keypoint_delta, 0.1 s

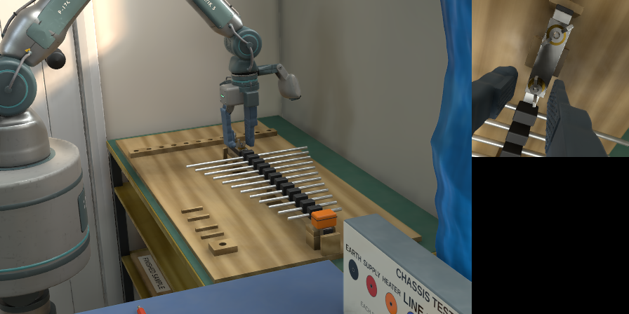R 1 612 1858, 0 100 0, 91 0 41, 37. Base. Camera 707, -2 33 94, 100 5 0

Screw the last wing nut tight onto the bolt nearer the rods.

R495500506517499478481499523 B500500500
